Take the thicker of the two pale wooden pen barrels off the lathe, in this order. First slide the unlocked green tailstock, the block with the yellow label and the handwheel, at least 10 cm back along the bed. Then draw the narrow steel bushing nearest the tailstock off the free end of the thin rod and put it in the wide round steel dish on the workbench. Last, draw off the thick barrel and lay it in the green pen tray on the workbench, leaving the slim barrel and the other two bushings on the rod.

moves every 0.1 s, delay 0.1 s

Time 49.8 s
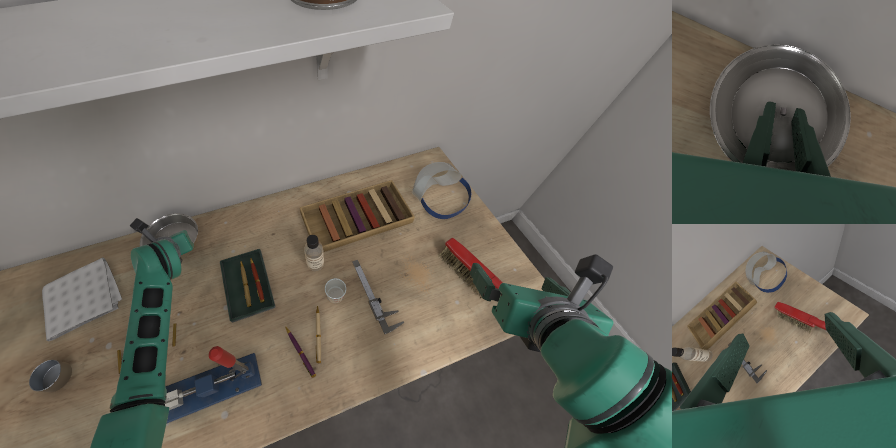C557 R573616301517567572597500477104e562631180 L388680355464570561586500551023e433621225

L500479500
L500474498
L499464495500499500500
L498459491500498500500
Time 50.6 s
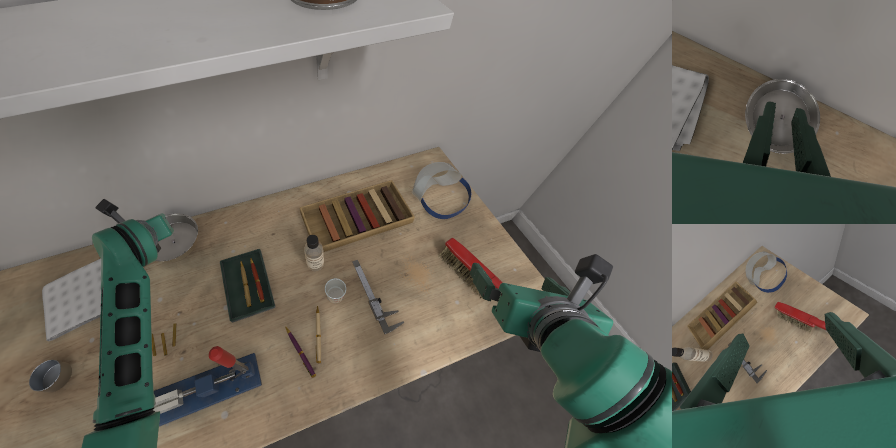C557 R573616301517567572597500478104e562631180 L387653348460570560583500556023e434623219

L493465462501488502500
L493466458501485502500
L493468456501484501500
L493470456501485501500
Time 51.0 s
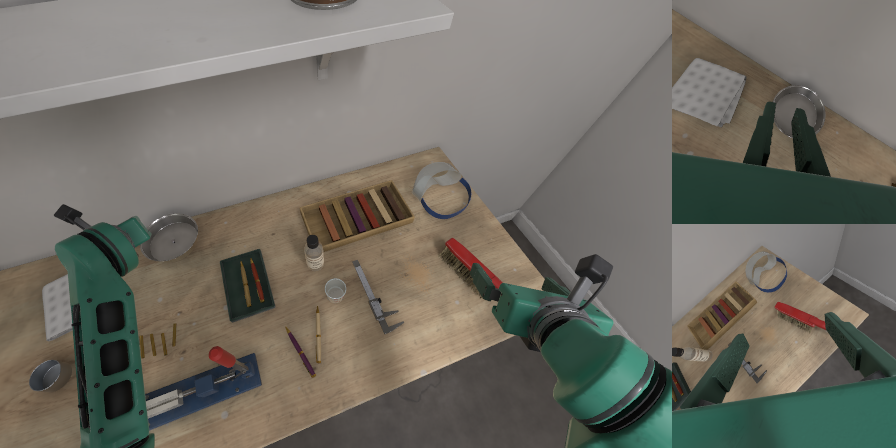C557 R573616301517567572597500478104e562631180 L384636330449568553572500570023e437625209

L493472455501485502500
L493473455501485502500
L494476461500487502500
L495479468500489501500
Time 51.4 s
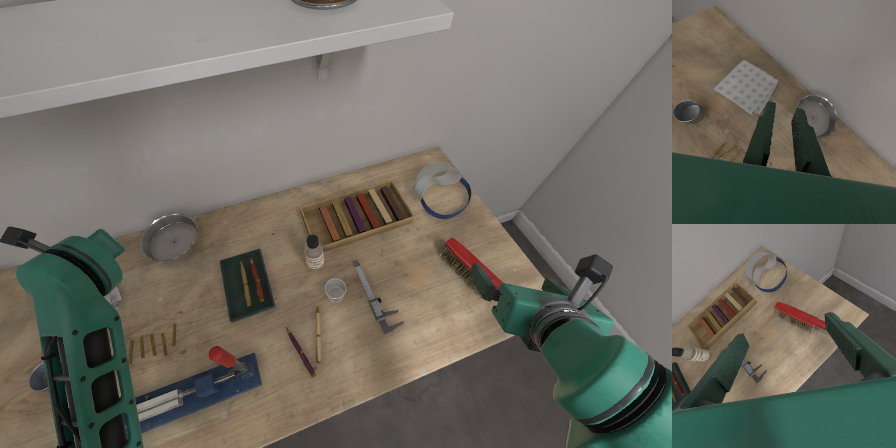C557 R573616301517567572597500478104e562631180 L382624311437565542556500583023e439626202

L496486477500492501500
L497491484500495501500
L498496492
hold
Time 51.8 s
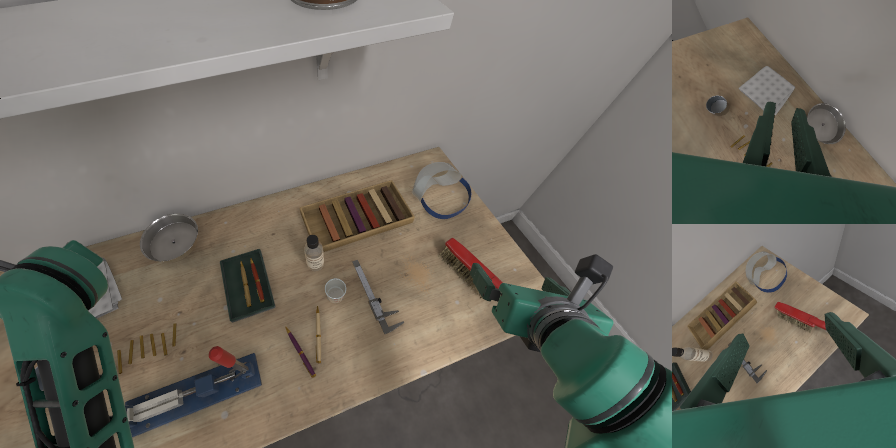C557 R573616301517567572597500477104e562631180 L380618302433564536547500588023e440626200

L500499500500499500500
hold
L500500500
B500500501
